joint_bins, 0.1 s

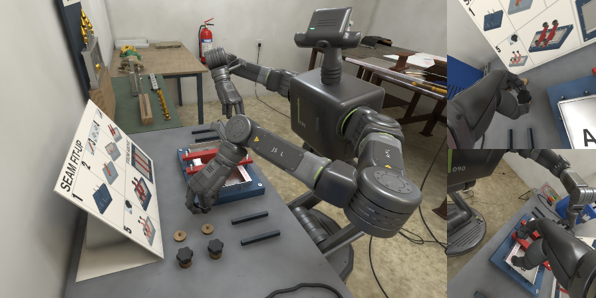R joints 114 52 -77 118 125 -74 -32, 376 -107 949, 0 -1 -100, -18 98 -1, 50, tips 15 14 124, 24 79 126, 6 79 125, -10 40 66, -21 39 60. L joints 109 47 -88 110 60 -87 78, 568 199 873, 0 -1 -100, -97 -26 0, 31, tips 15 -23 124, 24 -68 125, 6 -69 125, -10 -40 58, -22 -41 53. Torso joints 149. Base. Camera 677 658 1353, -28 -79 -55, -95 32 2

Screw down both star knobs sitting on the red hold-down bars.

126 117 126 125 125 132 127 133 128 128 128 128 128 128 128 128 128 128 128 128 128 128 128 130 117 128 123 130 115 144 41 128 128 128 128 128 128 128 128 128 128 128 128 128 127 127 128 128 128 128
